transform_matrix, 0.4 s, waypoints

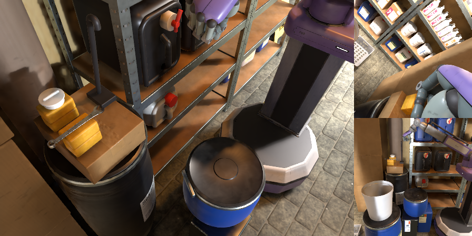R 754 -80 1274, -5 -24 -97, 100 -4 -4, 2, tips 15 12 122, 19 30 89, 5 29 74, -8 25 87, -19 30 85. Camera 1140 161 1594, -49 -39 -78, -64 77 2
matrix: 0.026 0.998 -0.049 0.754 0.971 -0.037 -0.235 -0.080 -0.237 -0.042 -0.971 1.274; gripper: 0.002; thumb: 0.015 0.012 0.122; index: 0.019 0.030 0.089; middle: 0.005 0.029 0.074; ring: -0.008 0.025 0.087; little: -0.019 0.030 0.085

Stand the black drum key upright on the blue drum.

matrix: 0.048 0.992 -0.117 0.764 0.845 -0.103 -0.525 -0.124 -0.533 -0.074 -0.843 1.244; gripper: 0.003; thumb: 0.015 0.013 0.122; index: 0.019 0.030 0.080; middle: 0.005 0.028 0.075; ring: -0.008 0.025 0.079; little: -0.015 0.028 0.077
